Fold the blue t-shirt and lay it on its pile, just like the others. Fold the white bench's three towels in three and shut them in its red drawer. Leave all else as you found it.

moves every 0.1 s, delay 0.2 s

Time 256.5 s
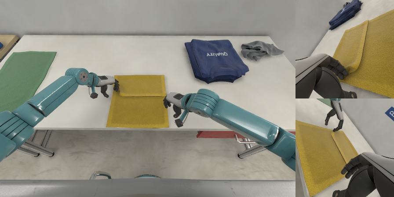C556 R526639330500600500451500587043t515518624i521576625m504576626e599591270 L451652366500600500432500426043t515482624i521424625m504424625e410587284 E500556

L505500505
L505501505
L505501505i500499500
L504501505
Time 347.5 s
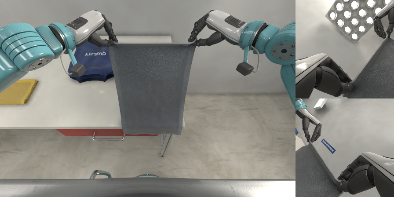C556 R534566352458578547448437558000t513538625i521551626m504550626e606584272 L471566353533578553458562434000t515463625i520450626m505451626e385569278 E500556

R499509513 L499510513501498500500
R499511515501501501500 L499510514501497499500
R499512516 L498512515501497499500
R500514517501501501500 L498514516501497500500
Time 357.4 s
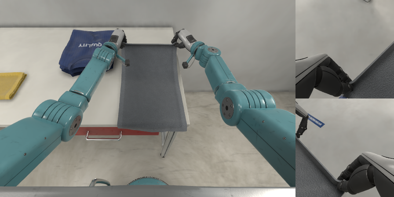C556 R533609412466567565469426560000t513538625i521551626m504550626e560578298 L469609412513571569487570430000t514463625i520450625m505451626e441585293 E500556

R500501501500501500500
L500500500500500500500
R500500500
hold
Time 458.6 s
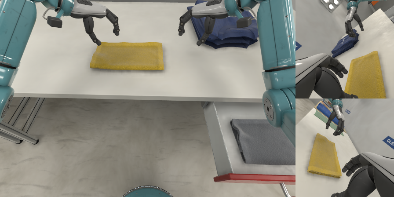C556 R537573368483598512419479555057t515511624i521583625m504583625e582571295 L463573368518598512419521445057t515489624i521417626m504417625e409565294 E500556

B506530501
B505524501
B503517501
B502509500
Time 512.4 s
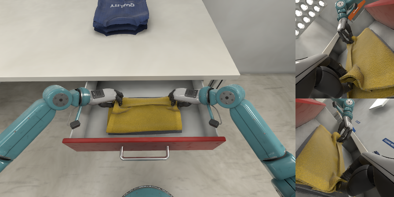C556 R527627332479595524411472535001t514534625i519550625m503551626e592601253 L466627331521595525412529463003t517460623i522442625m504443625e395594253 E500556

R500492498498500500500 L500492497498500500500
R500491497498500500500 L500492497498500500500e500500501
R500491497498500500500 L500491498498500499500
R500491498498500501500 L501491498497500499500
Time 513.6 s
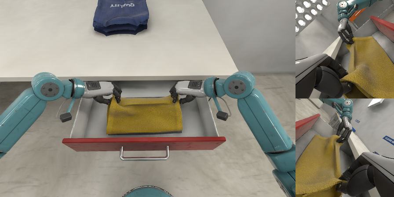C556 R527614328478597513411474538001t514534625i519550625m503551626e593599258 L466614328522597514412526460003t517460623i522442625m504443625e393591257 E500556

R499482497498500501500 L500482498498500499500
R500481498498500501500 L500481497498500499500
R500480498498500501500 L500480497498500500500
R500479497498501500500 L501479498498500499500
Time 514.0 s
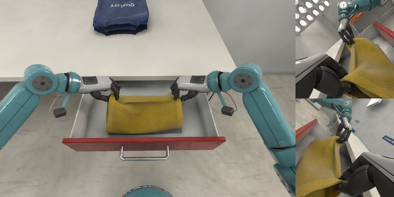C556 R526607327477597511411475539001t514534625i519550625m503551626e594597261 L466607326523597511412526459003t517460623i522442625m504443625e392588260 E500556

R500478497498501500500 L501478498498500499500
R500477498498500501500 L500476498498499499500
R500476499497500501500 L500476498497499499500
R500475499 L500476499
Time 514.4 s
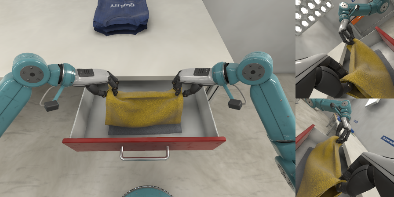C556 R526598326477597508412475540001t514534625i519550625m503551626e594594265 L466598325524597509413525458003t517460623i522442625m504443624e391585263 E500556

R500474500498501501500e496493514 L500475500498500499500
R500474501 L500473500498499499500
R499472502499501501500 L500471502
R500469504499502501500 L500469504500499499500
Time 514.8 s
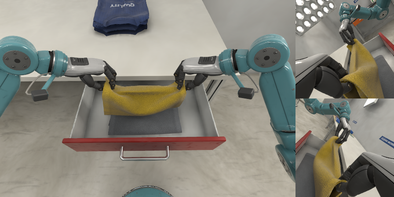C556 R526589325476597506412475542001t514534625i519550625m503551626e594591270 L467589325525597506413525457003t517460623i522442625m504443624e391583267 E500556

R500469507500502501500 L500469507500498499500
R500469509500502501500 L500470508500498499500
R500472510500502501500 L500472510500498499500
R500475511 L499475511500498499500
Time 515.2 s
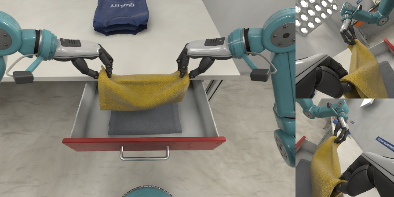C556 R526576327474597505414475544001t514534625i519550625m503551626e593586278 L467576326526596506415526454003t516460623i522442625m504443625e392577274 E500556

R500482512500501501500 L499482512500498499500
R500487514500502501500 L500488514
R500492517 L500492518500499500500
R500494521500501500500 L500493522500499500500
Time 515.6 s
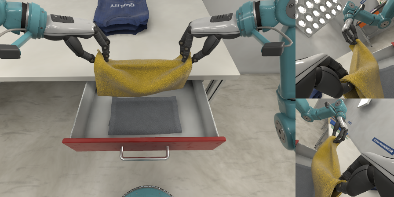C556 R526566332473596506415474546001t514534625i519550625m503551626e591579285 L466565331527596507417527452003t516460623i522442625m504443625e394572280 E500556

R500495525500501500500 L500495525500498500500
R499496527500502500500 L499496527
R499496527 L500496527499499500500
R500497527500501500500 L500497527499499500500
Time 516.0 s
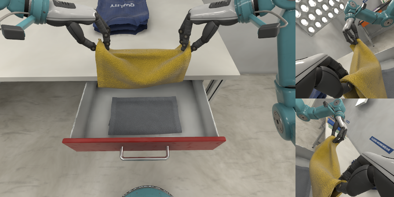C556 R526562342473596506416474548001t514534625i519550625m503551626e588574291 L466562341527596507417527450003t516460623i522442625m504443625e398568287 E500556

R500498525499501500500 L500498524500499500500
R500499522 L499499522
R500502520500501500500 L499501520500498500500
R500505519500501499500 L500505519
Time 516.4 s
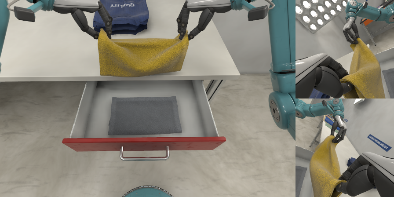C556 R526561353473596505417474549001t514534625i519550625m503551626e584568295 L466561352527596506418526449003t516460623i522442625m504443625e403564292 E500556

R500509518 L500509518500499501500
R500511516500501499500 L500511516
R500513512 L500512512500499501500
R500513508500501499500 L500513509
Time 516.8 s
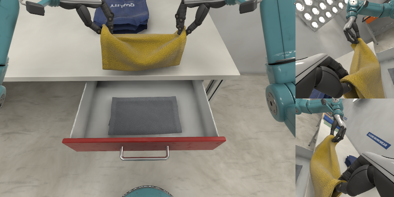C556 R526563360474596504417475550001t514534625i519550625m503551626e582566297 L466563359526596506419525448003t516460623i522442625m504443625e406563294 E500556

R500512504 L500512505500499501500
R500511502 L500512501
R500511500 L500511500
R500510500 L500510500
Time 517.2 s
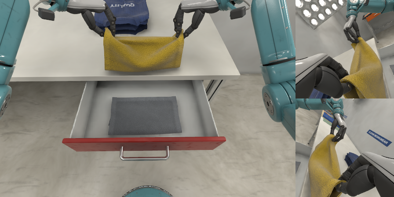C556 R526569364475597504417476551001t514534625i519550625m503551626e581567297 L466569363525597506419524447003t516461623i522442625m504443625e408564294 E500556

R500509500 L500509500499500501500
R500510500500500499500 L500509499
R500510499 L500509499
R500509499 L500509499
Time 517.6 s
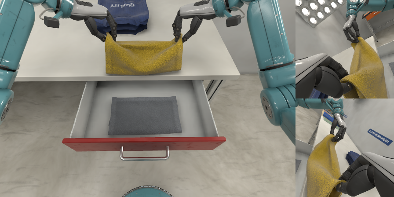C556 R526573364475597505417476551001t514534625i519550625m503551626e581570296 L466573363525597505419523447003t516461623i522442625m504443625e408566293 E500556

R500508499 L500508499
R500508499 L500508499
R500508499499500500500 L500508499
R500507499 L500508499
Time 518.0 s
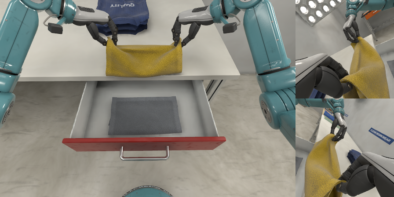C556 R526577364476597505417477551001t514534625i519550625m503551626e581572294 L466577363524597505419523447003t516461623i522442625m504443625e407568292 E500556

R500504499
hold
hold
hold
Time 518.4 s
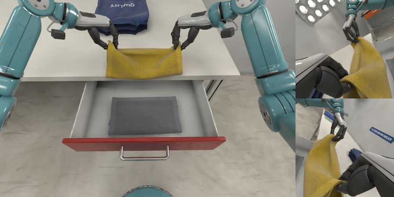C556 R526580363476597504417478551001t514534625i519550625m503551626e581573294 L466580362524597505419523447003t516461623i522442625m504443625e407570291 E500556

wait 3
R500499499 L500499499
R500498498 L500498498
R500498497501500499500 L499498497
R500498497 L500498496501500500500
R500498496501500500500 L500498496
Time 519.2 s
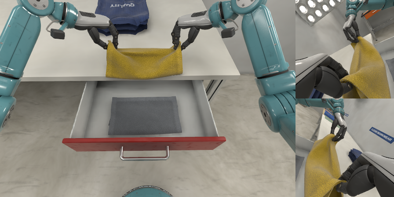C556 R526579363476597504417478551001t514534625i519550625m503551626e581573293 L466579362524597505419523447003t516461623i522442625m504443625e407570291 E500556

R501497496 L500497496
R500497496 L500497496
R500496496501500500500 L500497496501500500500
R500497495 L500497495
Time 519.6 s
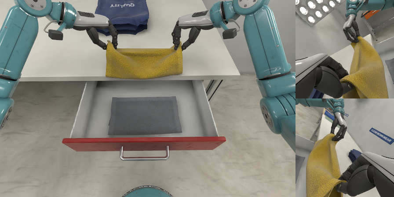C556 R526578361476597505417477551001t514534625i519550625m503551626e582574293 L466578360524597506419523447003t516461623i522442625m504443625e406570290 E500556

R500497494501500500500 L500496494501500500500
R500497494501500500500 L500497494
R500496494501500500500 L500497494501500500500
R501497493501500500500 L500497493502500500500
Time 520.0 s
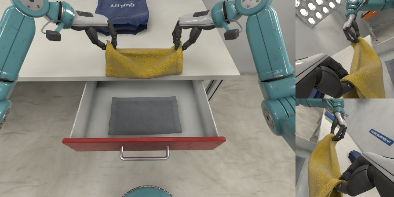C556 R526577359477597507417476550001t514534625i519550625m503551626e583575292 L466577358524597507419524447003t516461623i522442625m504443625e405571289 E500556

R500497492501500500500 L500496492
R500497491501500500500 L500497491501501500500
R500497491501500500500 L500498491501500500500
R500498490501500500500 L500498490501500500500
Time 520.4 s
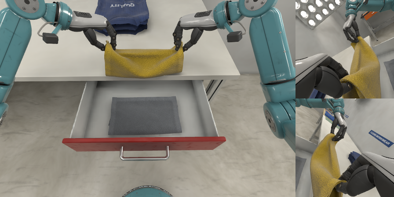C556 R526576356476597508417476550001t514534625i519550625m503551626e585576291 L466575355524597509419525448003t516460623i522442625m504443625e403571288 E500556

R500498489501500500500 L500497489501500500500
R501498488501500500500 L500498488501500500500
R501498487501500500500 L500499488501500500500
R500499487501500500500 L500499487501500500500
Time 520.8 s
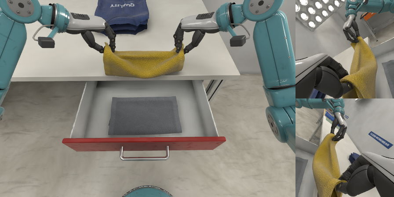C556 R526575351477597510417475550001t514534625i519550625m503551626e587578288 L466574350524596511419526448003t516460623i522442625m504443625e400573285 E500556

R500498487502500500500 L500498486501500500500
R500498487 L500498486501500500500
R500499486501500500500e502507493 L500498487501500500500
R500500487501500500500 L501500487501500500500
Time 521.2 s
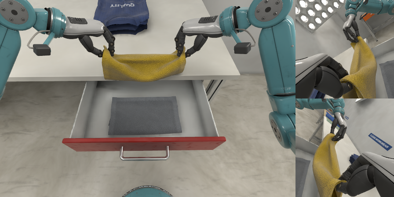C556 R526574346477596513417474549001t514534625i519550625m503551626e589580286 L466574345524596513419527449003t516460623i522442625m504443625e398574282 E500556

R500501487 L500501487501500500500
R500503487 L500503487
R500506486 L500506486
R500508488 L500508488
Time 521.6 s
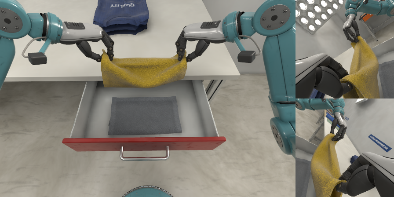C556 R526574340477596514417473549001t514534625i519550625m503551626e590582283 L466574340524596515419528449003t516460623i522442625m504443625e395575279 E500556

R500510491 L500510491
R500511497499500500500 L500511497499501500500
R500511502497500500500 L500511502497501500500
R500511506496500500500 L500511506496500500500
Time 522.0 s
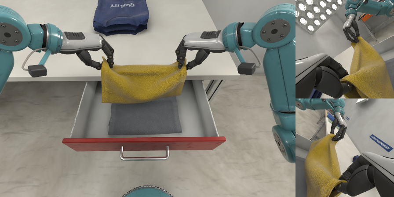C556 R526578336477596513417473549001t514534625i519550625m503551626e592586278 L466578335524596514418528449003t516460623i522442625m504443625e393578275 E500556

R500511508496500500500 L500510508496500500500
R500508508497500500500 L500508508496500500500
R500506508497500500500 L500506508497500500500
R500504508 L500505508498500500500
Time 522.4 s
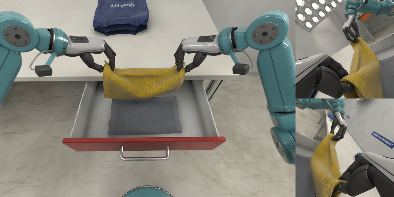C556 R526583339477597508417476550001t514534625i519550625m503551626e591586279 L466583338524597508418525448003t516461623i522442625m504443625e395578276 E500556

R500504508498500500500 L500504508
R500504508 L500503508499499500500
R500503508499500500500 L500503508498499500500
R500502508499500500500 L500503508
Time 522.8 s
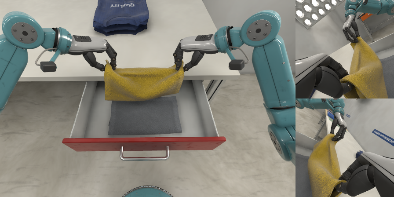C556 R526584342476597505417477551001t514534625i519550625m503551626e590585280 L466584341524597506418524447003t516461623i522442625m504443625e396578277 E500556

R500502508499500500500 L500502508
R500502507499500500500 L500502507499500500500
R500502506499500500500 L500501506
R500501506 L499501506499500500500
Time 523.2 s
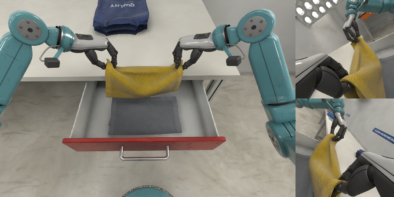C556 R526586345476597503417478551001t514534625i519550625m503551626e588584282 L466586344524597504419523446003t516461623i522442625m504443625e398578280 E500556

R500500506499500500500 L499501506
R500500506 L500501506499500500500
R500501505 L500500505
R501501505 L500500505
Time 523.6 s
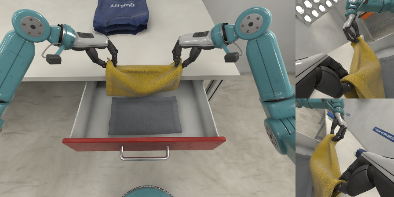C556 R526586348476597502417479552001t514534625i519550625m503551626e587583284 L466586347524597503419522446003t516461623i522442625m504443625e400577281 E500556

R500500505499501500500 L500500505499500500500
R500499505 L500500505
R500500504499500500500 L500500504
R500500502 L500500502
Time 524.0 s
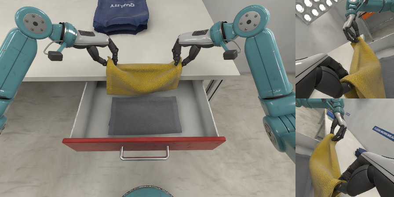C556 R526586350476597501417479552001t514534625i519550625m503551626e586582285 L466586349524597501419521446003t516461623i522442625m504443625e401577283 E500556

hold
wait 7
R500500501 L500500502
R500501503 L500501503
R500502504 L500502504
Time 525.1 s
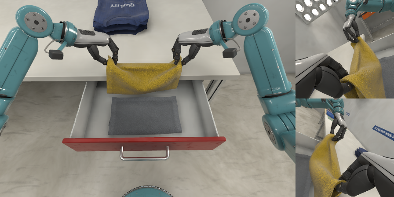C556 R526586350476597501417480552001t514534625i519550625m503551626e586582286 L466586349524597502419521446003t516461623i522442625m504443625e401576283 E500556

R500502504 L500502504
R500502505 L500502505
R500502506 L500502505
R500503507 L500503506
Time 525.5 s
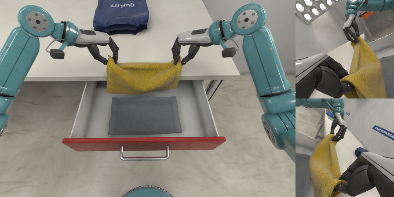C556 R526587352476597500417480552001t514534625i519550625m503551626e585581286 L466587351524597501419521446003t516461623i522442625m504443625e402576284 E500556

R500503507 L499503508
R500504508 L499503509
R500504509 L500504509
R500505510 L500505510
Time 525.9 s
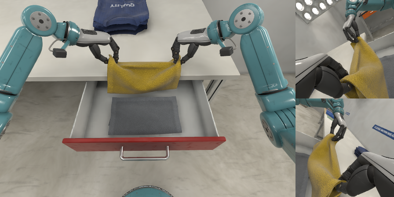C556 R526588355476597500417480552001t514534625i519550625m503551626e584580288 L466588354524597501419521446003t516461623i522442625m504443625e404576285 E500556

R500505511 L500505511
R500504513 L500505512
R500504513 L500504512
R500505512 L499504513
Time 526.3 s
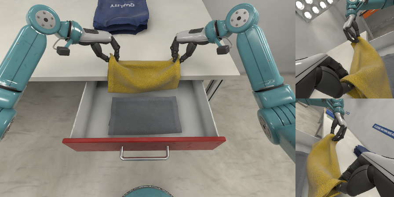C556 R526590359476597500417480552001t514534625i519550625m503551626e583579289 L466590358524597501418521446003t516461623i522442625m504443625e406575287 E500556

R500505512501500500500 L499505513
R500504512 L500505512501500500500
R500504512501499500500 L500504511
R500504511 L499504511501501501500
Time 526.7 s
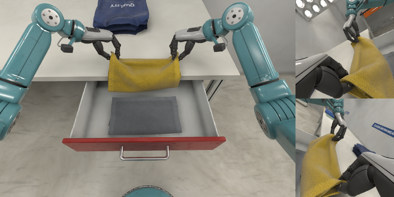C556 R526593365476597501417479552001t514534625i519550625m503551626e579577292 L466592364524597501418521446003t516461623i522442625m504443625e409574290 E500556

R500504510 L500503511
R501503509 L500503509
R500502509501500500500 L499503508
R500502508 L500502507
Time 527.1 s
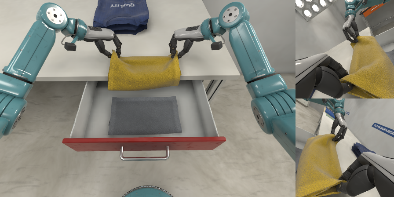C556 R526594369476597501417479551001t514534625i519550625m503551626e577574294 L466594369524597502418521447003t516461623i522442625m504443625e412572293 E500556

R500502506 L500501507
R500501505 L500501506501500500500
R500501505 L500501505
R500501504 L500501504
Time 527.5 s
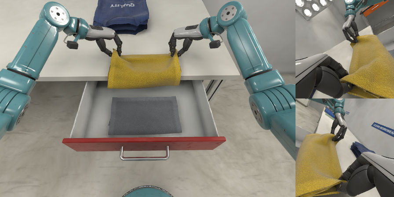C556 R526595372476597502417478551001t514534625i519550625m503551626e576573295 L466595371524597502418521447003t516461623i522442625m504443625e414571294 E500556

R500501503 L500501504
R500501502
R500500501
hold
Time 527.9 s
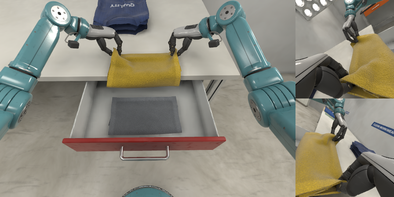C556 R526595374476597502417479551001t514534625i519550625m503551626e575571296 L466595373524597503418522447003t516461623i522442625m504443625e415570295 E500556

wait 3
R500499500500499500500 L500499500
Re501505502 Le498504502
R500499500e502510504 Le497509504
Re504514504 L499500500e496512505
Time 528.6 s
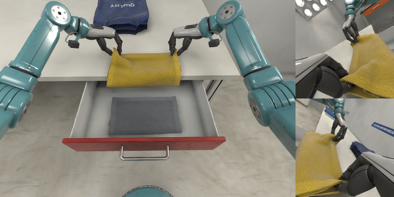C556 R526594374476597502416478550001t514534625i519550625m503551626e575571297 L466594373524597503418522447003t516461623i522442625m504443625e415569295 E500556

Re505514506 Le495512506
R500498500e505516507 Le494514507
Re505518508 L500499500e494516508
Re505519509 L500499500e494517509
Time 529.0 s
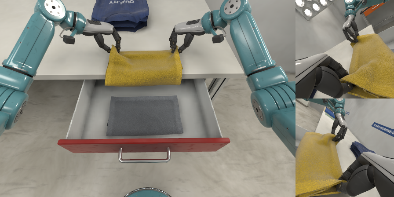C556 R526589371476597502416478550001t514534625i519550625m503551626e576570295 L466589370524597503418522447003t516461623i522442625m504443625e414568294 E500556

Re505519509 L500498500500501499500e495516510
Re504517510 L500499500e495516510
R500500500500500500500e504516510 Le496515509
Re503515509 L500500500e496514509
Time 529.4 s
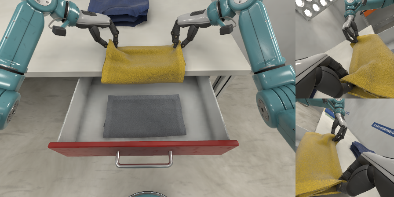C556 R526578365476597502416478550001t514534625i519550625m503551626e578569294 L466578364524597503418522448003t516461623i522442625m504443625e411566292 E500556

Re502513508 L500500500e497512508
R500500500e502511508 L500501500e498510507
R500501500e501509506 L500501500e498508506
Re501506504 Le499506504
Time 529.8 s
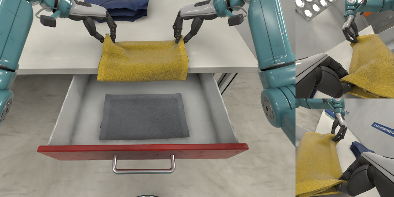C556 R526572361476597502416479550001t514534625i519550625m503551626e579567293 L466571361524597503417522448003t516461623i522442625m504443625e409564291 E500556

hold
hold
hold
hold
